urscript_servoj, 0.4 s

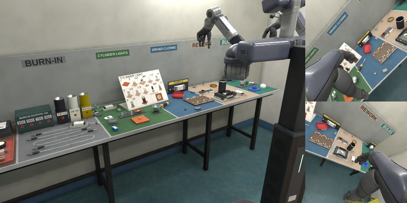R joints 56 99 -35 88 76 -113 25, 471 -321 547, 0 0 -100, 100 -1 0, 88, tips 15 -6 124, 24 96 126, 6 100 125, -10 40 67, -21 39 60. L joints -41 101 46 69 -67 -101 -22, 583 105 534, 0 0 -100, -100 2 0, 88, tips 15 6 124, 24 -96 126, 6 -100 125, -10 -40 66, -21 -40 59. Torso joints 664. Base. Camera -815 886 733, 90 -25 -36, -28 -96 -3
servoj([0.9835, 1.7221, -0.6051, 1.5305, 1.3191, -1.9803, 0.4357]) # right
rq_move(21) # right
set_thumb([0.015, -0.006, 0.124]) # right
set_index([0.024, 0.096, 0.126]) # right
set_middle([0.006, 0.100, 0.125]) # right
set_ring([-0.010, 0.040, 0.067]) # right
set_little([-0.021, 0.039, 0.060]) # right
servoj([-0.7230, 1.7698, 0.8033, 1.1961, -1.1612, -1.7689, -0.3788]) # left
rq_move(21) # left
set_thumb([0.015, 0.006, 0.124]) # left
set_index([0.024, -0.096, 0.126]) # left
set_middle([0.006, -0.100, 0.125]) # left
set_ring([-0.010, -0.040, 0.066]) # left
set_little([-0.021, -0.040, 0.059]) # left
set_torso([0.664])
set_base([0.000, 0.000, 0.0000])

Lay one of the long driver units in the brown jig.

servoj([1.0336, 1.7024, -0.9260, 1.6916, 1.3581, -1.7015, 0.6532]) # right
rq_move(95) # right
set_thumb([0.015, 0.007, 0.124]) # right
set_index([0.024, 0.083, 0.125]) # right
set_middle([0.006, 0.084, 0.125]) # right
set_ring([-0.010, 0.040, 0.066]) # right
servoj([-0.7236, 1.5822, 0.9446, 1.4028, -1.0022, -1.6944, -0.6388]) # left
rq_move(91) # left
set_thumb([0.015, -0.007, 0.124]) # left
set_index([0.024, -0.083, 0.125]) # left
set_middle([0.006, -0.087, 0.125]) # left
set_little([-0.021, -0.039, 0.059]) # left
